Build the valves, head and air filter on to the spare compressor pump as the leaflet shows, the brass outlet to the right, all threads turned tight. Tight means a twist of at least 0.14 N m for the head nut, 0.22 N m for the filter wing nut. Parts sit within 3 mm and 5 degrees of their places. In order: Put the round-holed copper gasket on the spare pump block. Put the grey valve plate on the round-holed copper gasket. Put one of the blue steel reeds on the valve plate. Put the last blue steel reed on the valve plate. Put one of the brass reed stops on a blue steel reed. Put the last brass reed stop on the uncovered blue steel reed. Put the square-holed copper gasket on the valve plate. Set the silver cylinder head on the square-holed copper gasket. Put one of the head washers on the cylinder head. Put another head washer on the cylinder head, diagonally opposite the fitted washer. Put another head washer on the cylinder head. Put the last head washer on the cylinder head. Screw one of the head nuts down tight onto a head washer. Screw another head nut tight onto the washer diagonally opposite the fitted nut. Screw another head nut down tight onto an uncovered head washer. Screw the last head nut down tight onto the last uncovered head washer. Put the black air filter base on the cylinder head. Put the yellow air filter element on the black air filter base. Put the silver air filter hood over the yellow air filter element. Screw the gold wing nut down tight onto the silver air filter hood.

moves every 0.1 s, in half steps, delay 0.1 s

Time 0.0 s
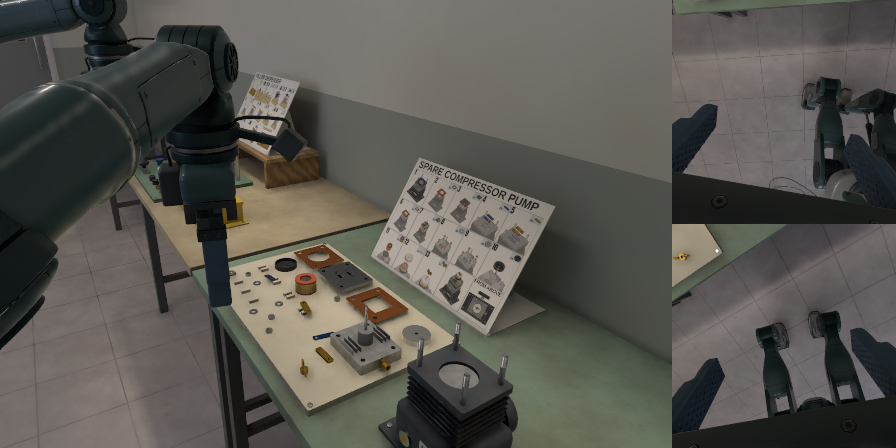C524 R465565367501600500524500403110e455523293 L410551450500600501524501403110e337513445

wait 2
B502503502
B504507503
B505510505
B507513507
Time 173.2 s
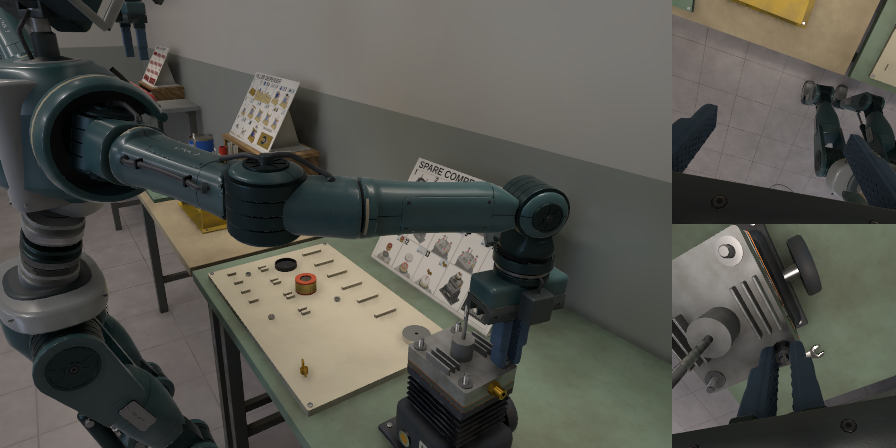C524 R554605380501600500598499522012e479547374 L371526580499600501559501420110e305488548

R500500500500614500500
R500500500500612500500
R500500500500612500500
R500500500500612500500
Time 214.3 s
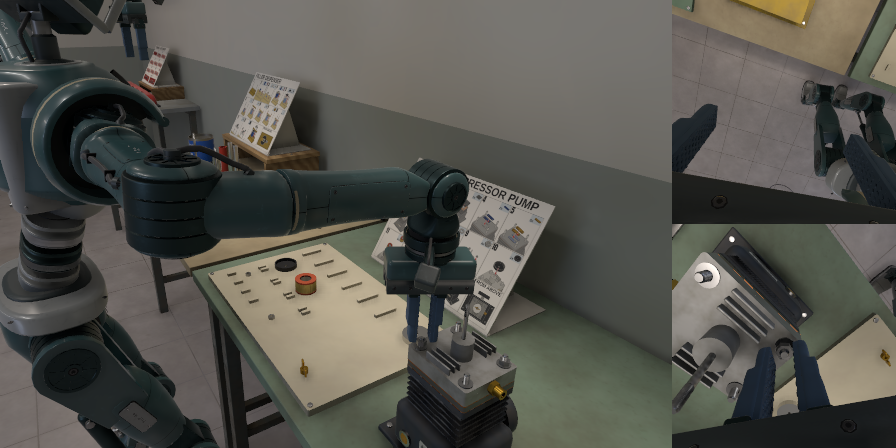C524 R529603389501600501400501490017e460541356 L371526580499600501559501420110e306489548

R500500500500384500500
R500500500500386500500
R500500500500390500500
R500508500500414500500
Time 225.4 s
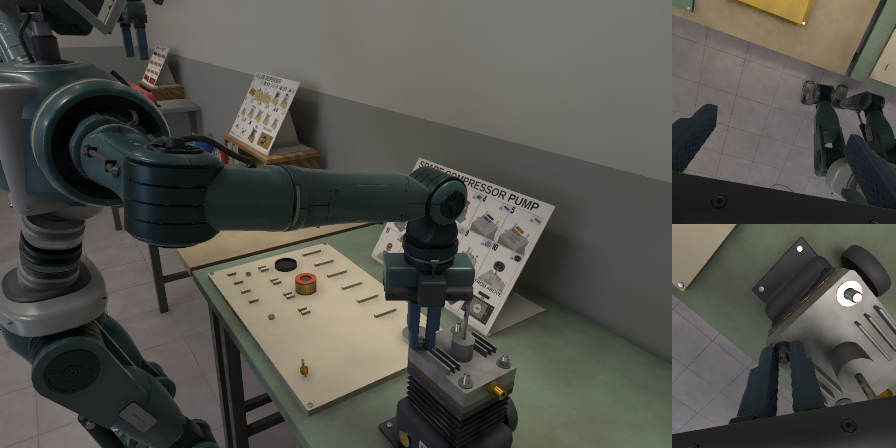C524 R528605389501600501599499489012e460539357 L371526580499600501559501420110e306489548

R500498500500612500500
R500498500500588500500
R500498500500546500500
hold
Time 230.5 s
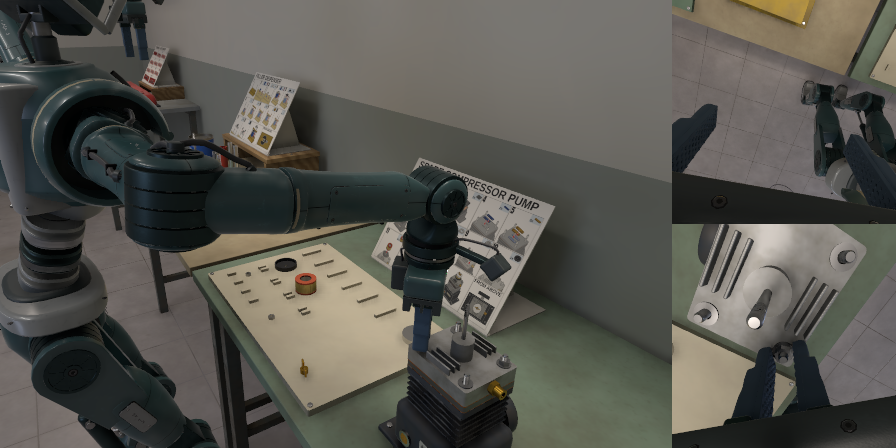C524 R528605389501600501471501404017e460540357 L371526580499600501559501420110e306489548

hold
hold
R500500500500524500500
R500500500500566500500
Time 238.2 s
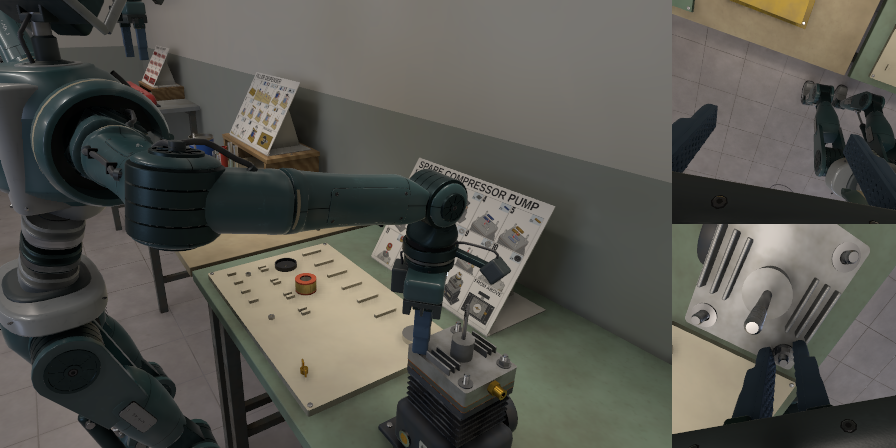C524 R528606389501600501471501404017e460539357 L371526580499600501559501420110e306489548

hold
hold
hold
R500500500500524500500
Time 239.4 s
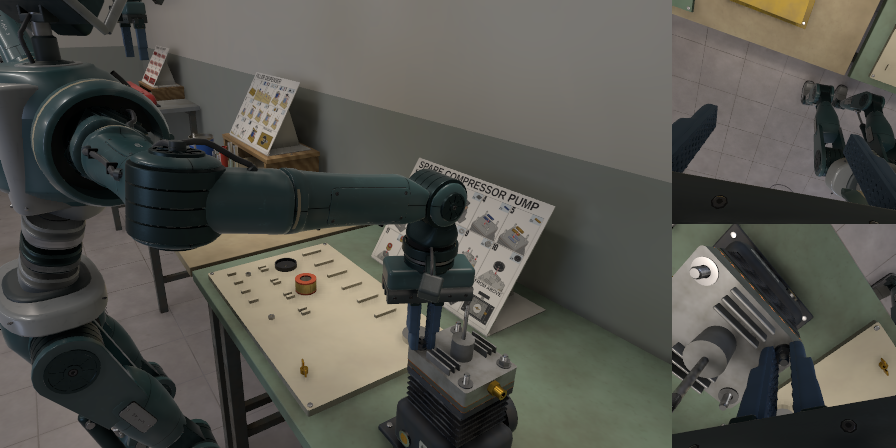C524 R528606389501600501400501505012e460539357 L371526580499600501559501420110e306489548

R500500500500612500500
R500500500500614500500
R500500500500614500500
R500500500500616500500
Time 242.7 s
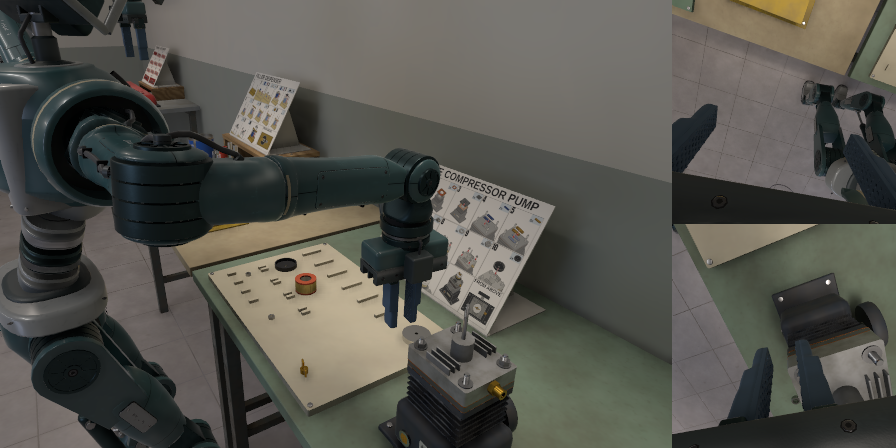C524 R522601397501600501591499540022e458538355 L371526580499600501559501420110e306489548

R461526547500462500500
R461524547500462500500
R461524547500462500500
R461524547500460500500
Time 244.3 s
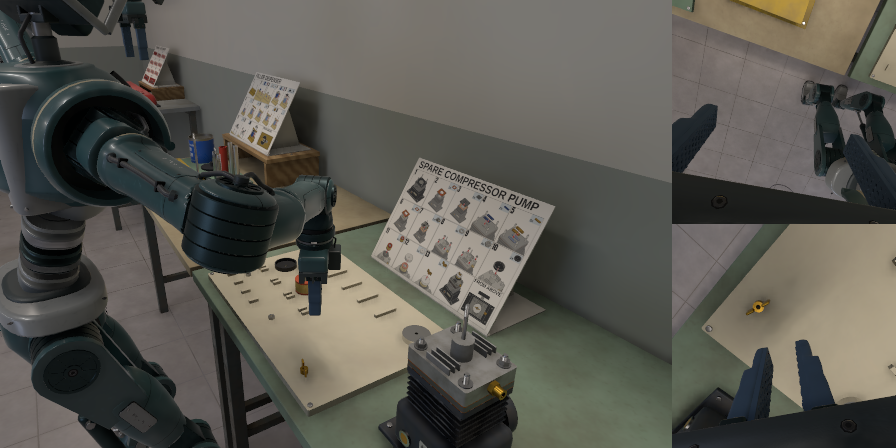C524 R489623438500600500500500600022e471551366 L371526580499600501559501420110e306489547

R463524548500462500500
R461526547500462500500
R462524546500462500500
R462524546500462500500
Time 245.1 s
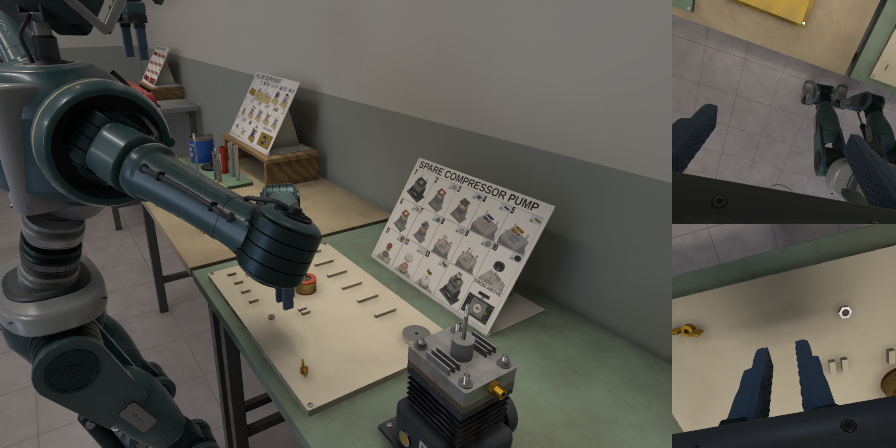C524 R473633457501600500446500584022e481565383 L371526580499600501559501420110e306489548

R464524547500462500500
R466522543500466500500
R471518537500472500500
R481512524500480500500
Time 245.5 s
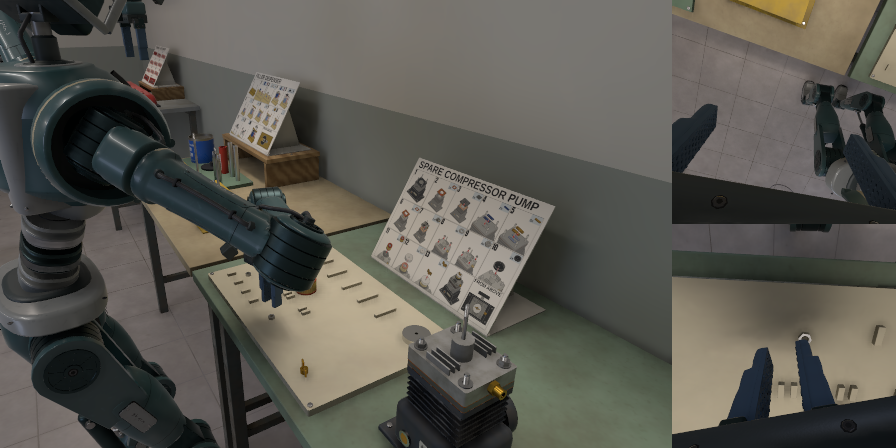C524 R465638467500600500426500567022e484573394 L371526580499600501559501420110e306489548

hold
R499502502
R500500500
hold
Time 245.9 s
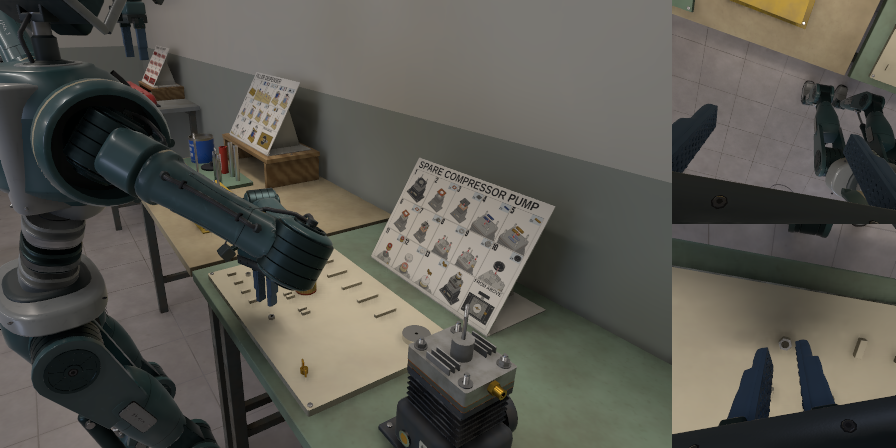C524 R462640470500600500420500560022e484575398 L371526580499600501559501420110e306489548

R503510504
R509528509
R510542510
R507548508
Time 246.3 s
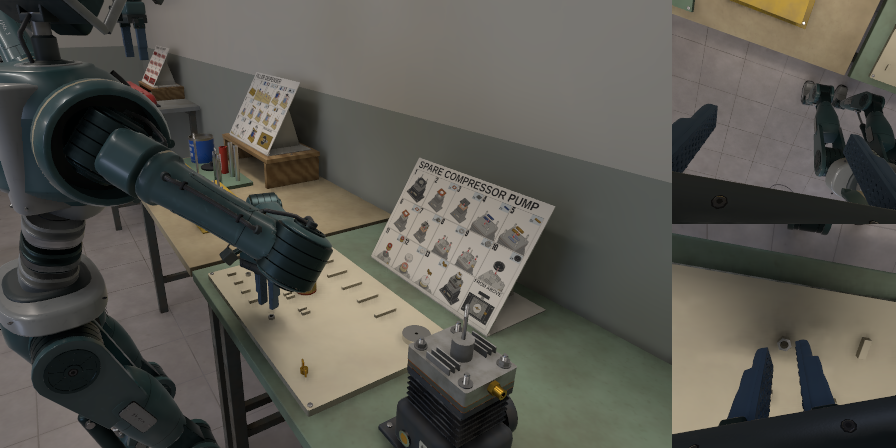C524 R463643471500600500420500560022e484576399 L371526580499600501559501420110e306489548

R503542504e498510508
R502530501
R502516501
R500506500
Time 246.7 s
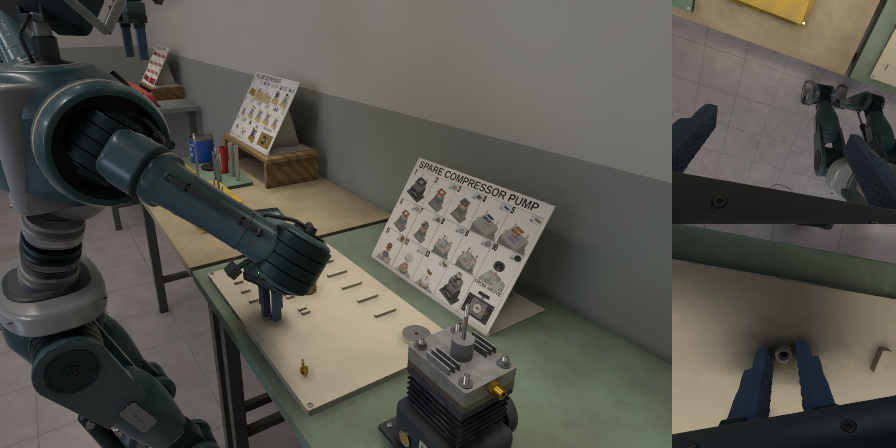C524 R464651472500600500420500560022e483579400 L371526580499600501559501420110e306489548

hold
hold
R500502500500500500479
hold
hold
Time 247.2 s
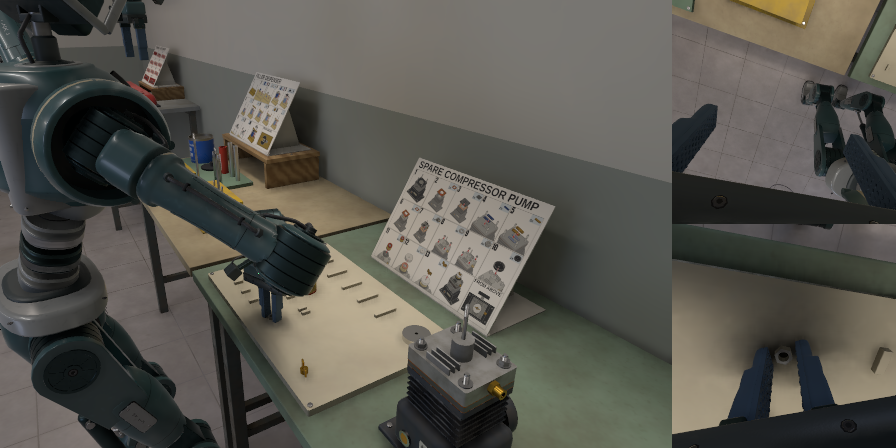C524 R464651472500600500420500560021e483579400 L371526580499600501559501420110e306489548

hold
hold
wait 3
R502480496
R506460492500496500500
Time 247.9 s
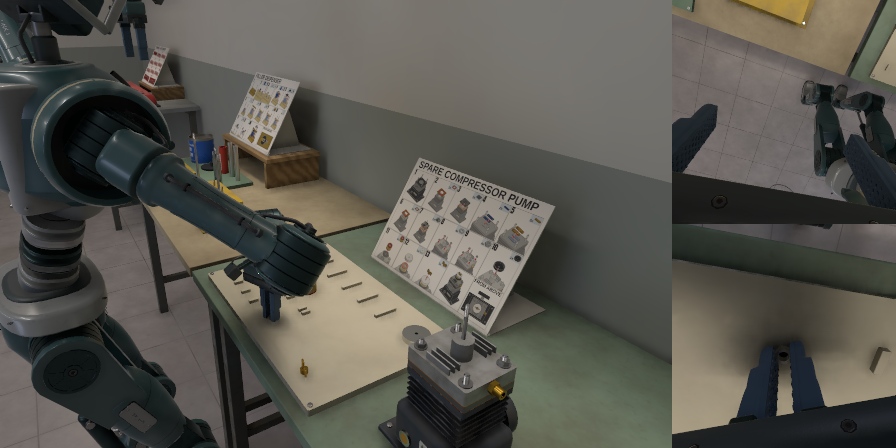C524 R464651472500600500420500560012e483579400 L371526580499600501559501420110e306489548

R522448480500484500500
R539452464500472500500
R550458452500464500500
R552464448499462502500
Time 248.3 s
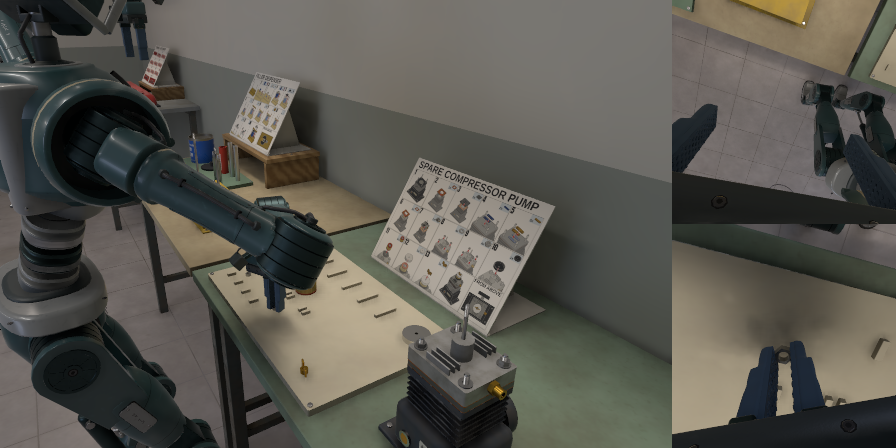C524 R469642468500600500414500552013e484573395 L371526580499600501559501420110e306489548

R554466449499462502500
R553466451502462501500
R554466449502462501500
R554466449500462500500
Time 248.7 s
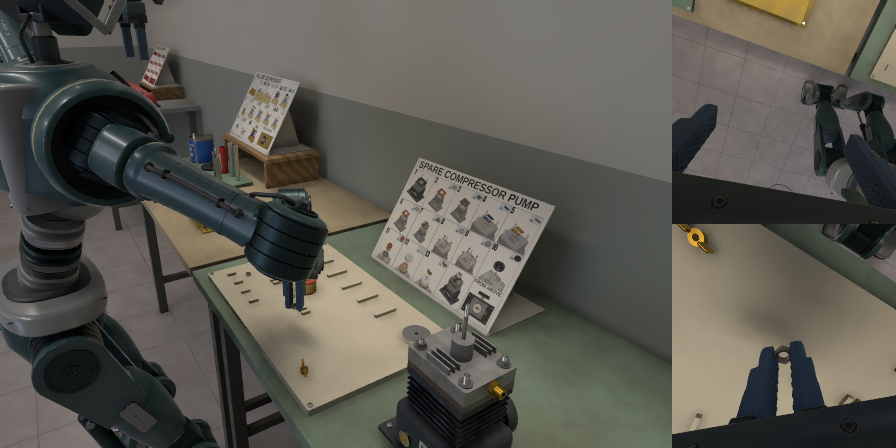C524 R480635457500600500404500526012e482563383 L371526580499600501559501420110e306489548

R553466451500462500500
R554466449500460500500
R554466449500460500500
R554466449500462500500
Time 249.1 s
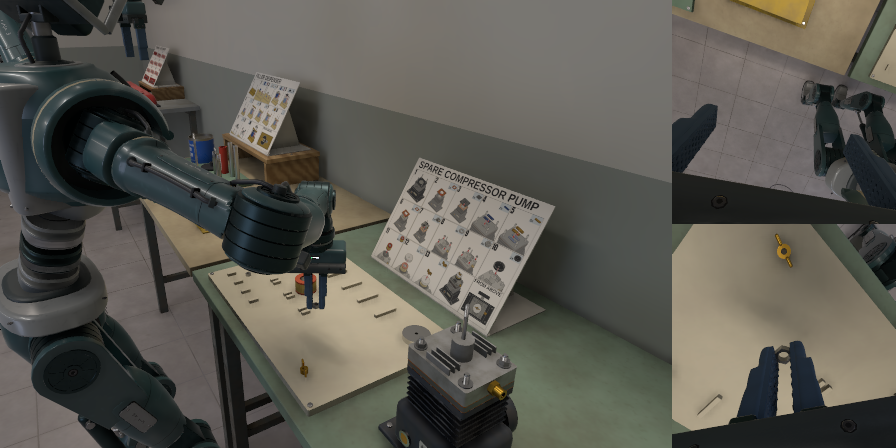C524 R491627447500600501400500499012e478555374 L371526580499600501559501420110e306489548

R554466449500462500500
R554466449500462500500
R554466449500460500500
R554466449500460500500
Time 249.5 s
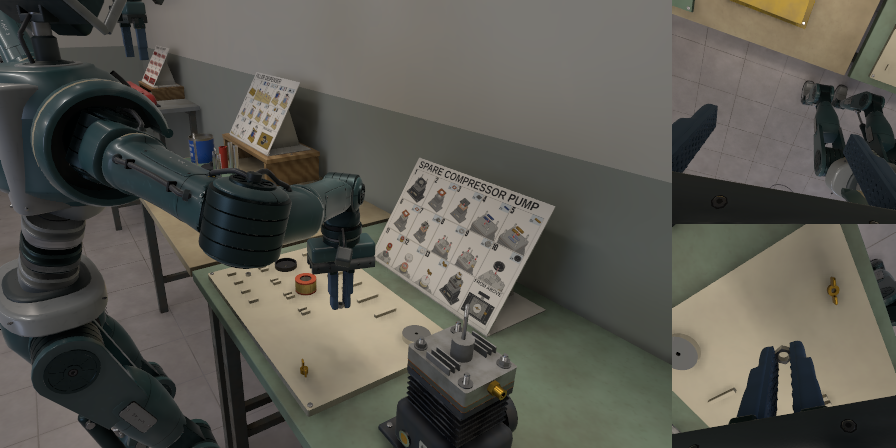C524 R502620436500600501404500472012e473550368 L371526580499600501559501420110e306489548

R554466449500462500500
R553466451500462500500
R554466449501460498500
R554466449501460498500
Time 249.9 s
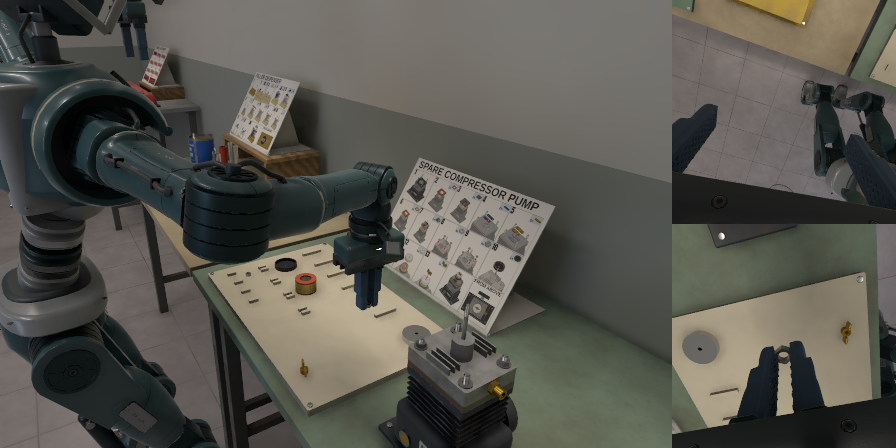C524 R512614427500600501414500450012e470547364 L371526580499600501559501420110e306489548

R554466449500462500500
R554466449498462499500
R554466449498460499500
R554466449500460500500
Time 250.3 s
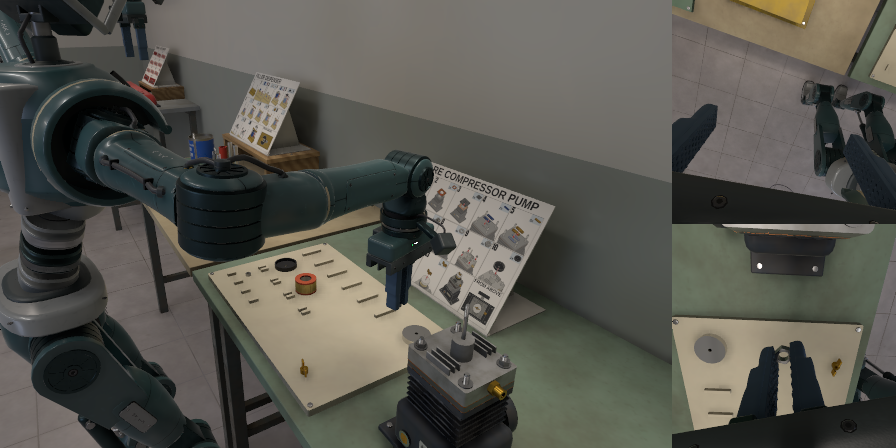C524 R525606415500600501434501425012e469546363 L371526580499600501559501420110e306489548

R554466449500462500500
R554468449498462499500
R553476451499462497500
R549486454501464498500
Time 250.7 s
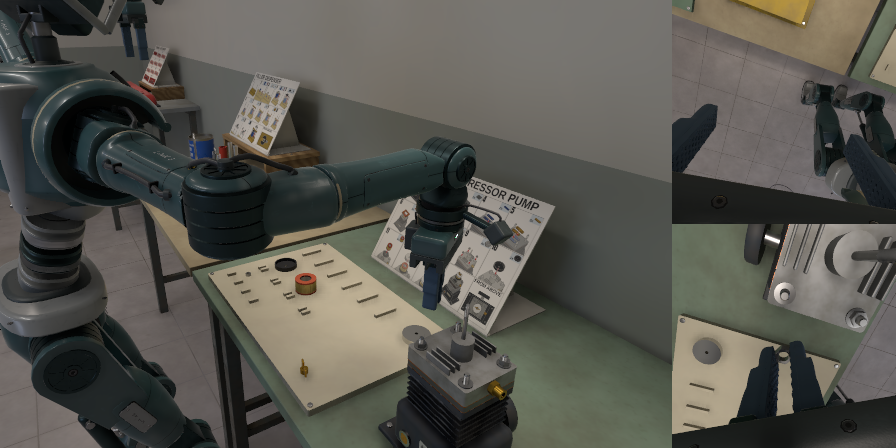C524 R535600406500600501453501411012e471546365 L371526580499600501559501420110e306489548

R532508469500476500500
R514524487498488499500
R504524497
hold
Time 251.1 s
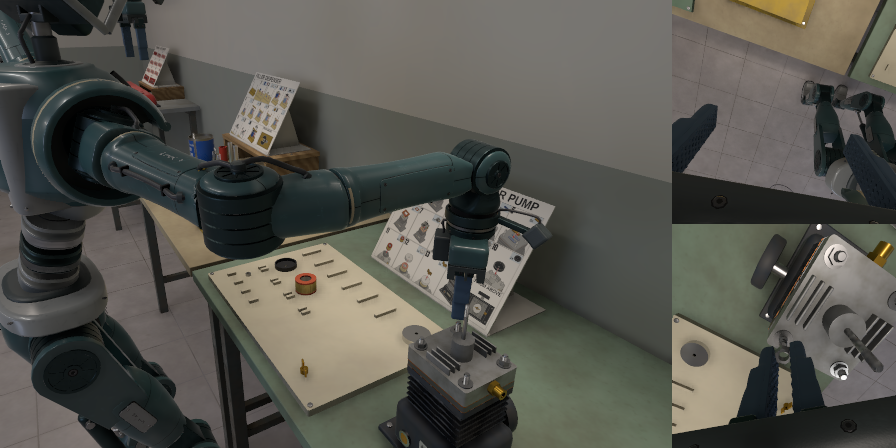C524 R543599398500600501473501404012e473547368 L371526580499600501559501420110e306489548

hold
hold
R500500500500488500500
R500502500500476500500
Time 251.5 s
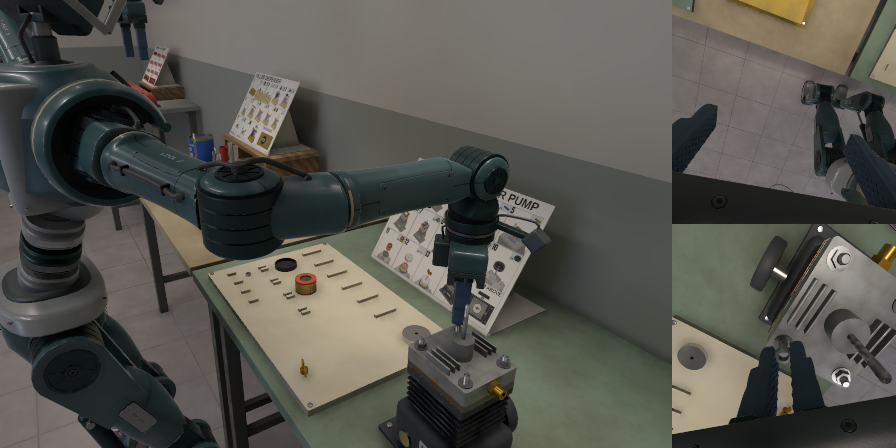C524 R543601398501600500474501403012e473547368 L371526580499600501559501420110e306489548

R498502499500468500500
R497502501500466500500
R499502502500464500500
R499502502500464500500
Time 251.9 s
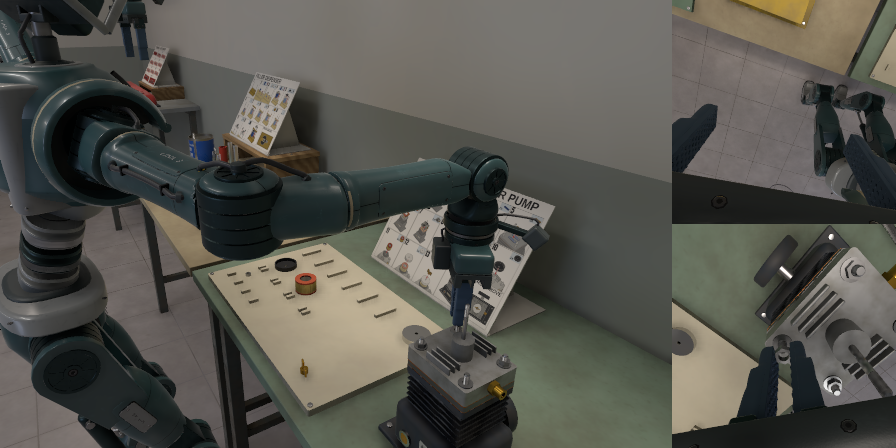C524 R543601398501600500491500400012e473547367 L371526580499600501559501420110e306489548

R500504500500466500500
R500504500500472500500
R500508500500484500500
R500512500
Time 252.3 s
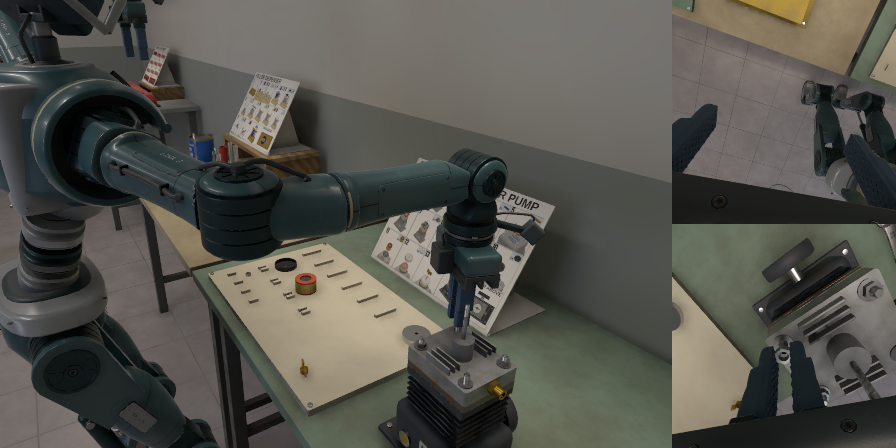C524 R543602398501600501518500402012e473547367 L371526580499600501559501420110e306489548

R498516499
R500516500
R500510500
hold
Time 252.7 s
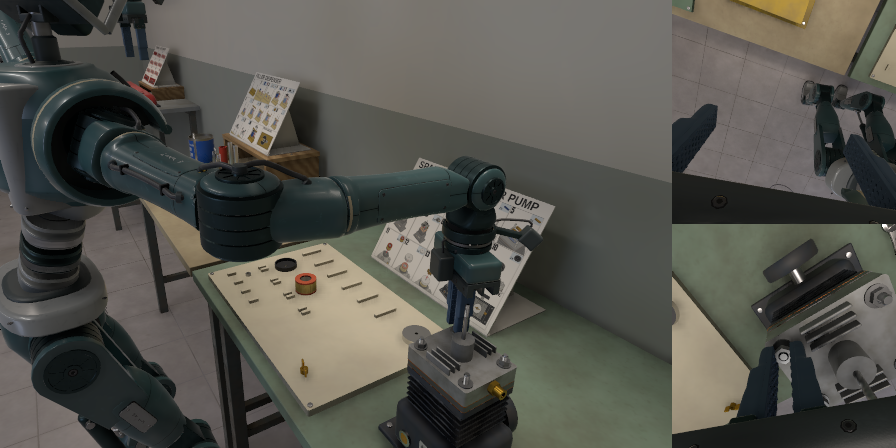C524 R543604398501600501520500402012e473548367 L371526580499600501559501420110e306489548

hold
R500504500499546502500
R500504500499592502500e503494499
R500504500500614500500
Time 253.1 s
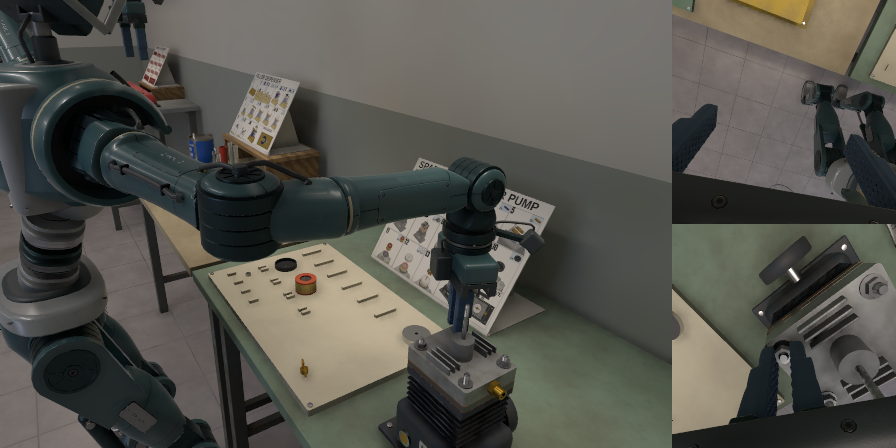C524 R543605398501600500500500400012e473548368 L371526580499600501559501420110e306489548

R500504500500616500500
R498504499500616500500
R498504499500616500500
R499504497500616500500
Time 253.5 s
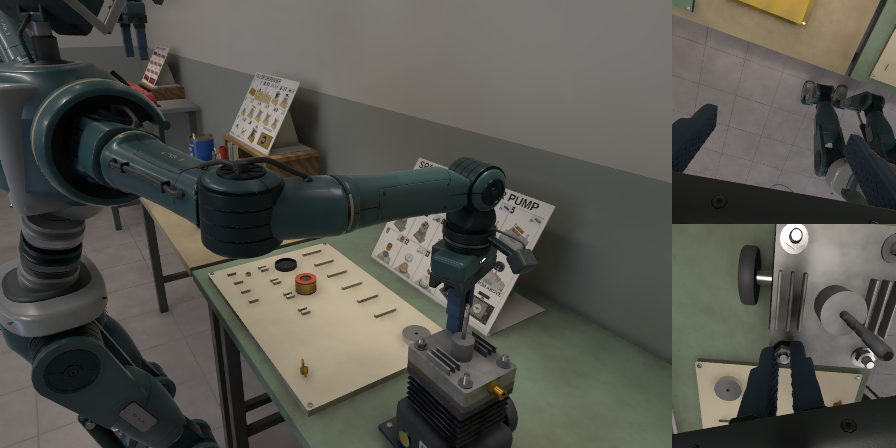C524 R543605398501600500427501432012e473547368 L371526580499600501559501420110e306489548

R499504497500616500500
R499504497502616501500
R499502497502616501500
R497502496500618500500
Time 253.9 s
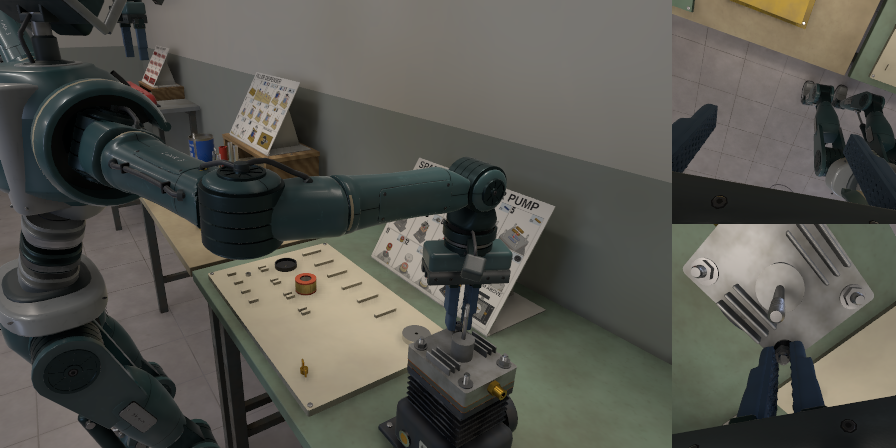C524 R543605399501600501400501496012e473547368 L371526581499600501559501420110e306489548

R496502498499616502500
R496502498499616502500
R496502498499616502500
R496502498499616502500
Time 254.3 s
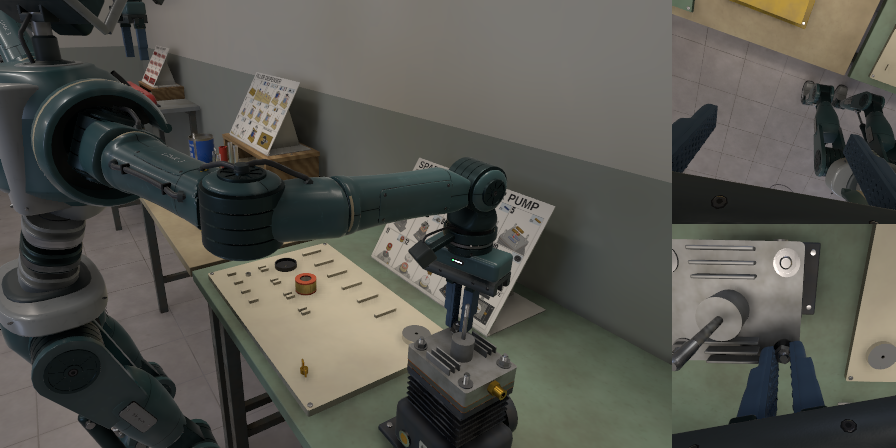C524 R544605398502600501429501571012e473548368 L371526580499600501559501420110e306489548

R496502498501616503500
R496502498501616503500
R496502500499618502500
R496502500499616502500
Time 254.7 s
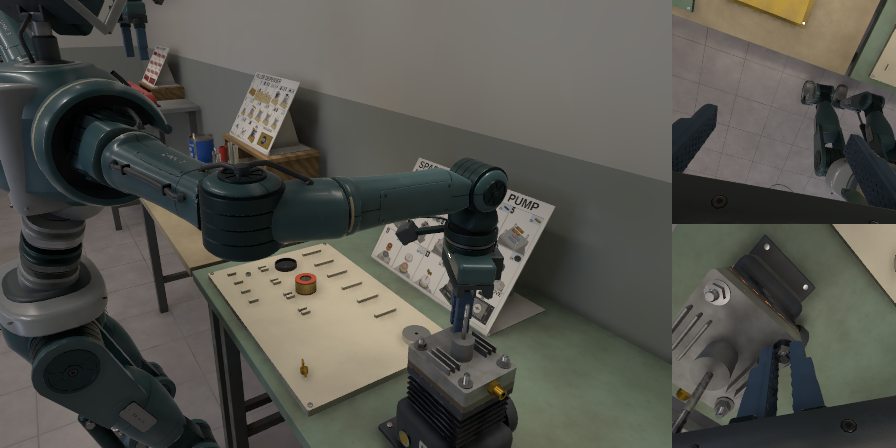C524 R544605398501600501515499599012e473548368 L371526580499600501559501420110e306489548

R496502500500616500500
R496502500502616501500e499494497
R497502501502616501500
R497502501501616503500
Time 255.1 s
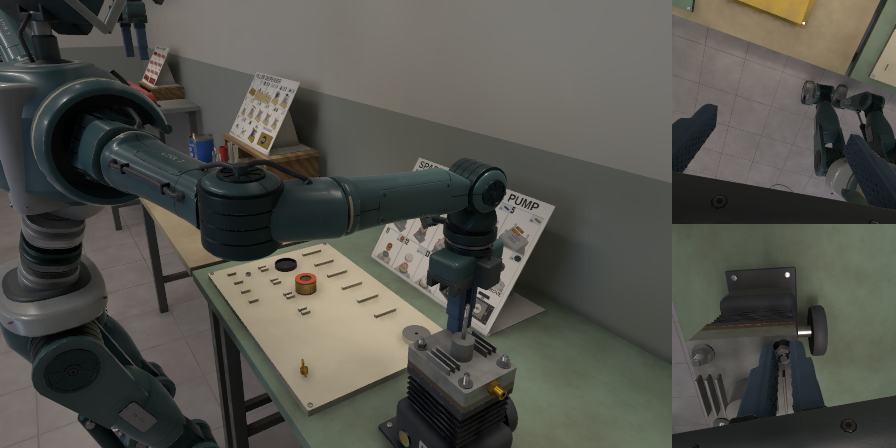C524 R544605398502600501582498557012e473548367 L371526580499600501559501420110e306489548

R497500501501616503500
R499500502502616501500
R499500502500616500500
R499500502500616500500
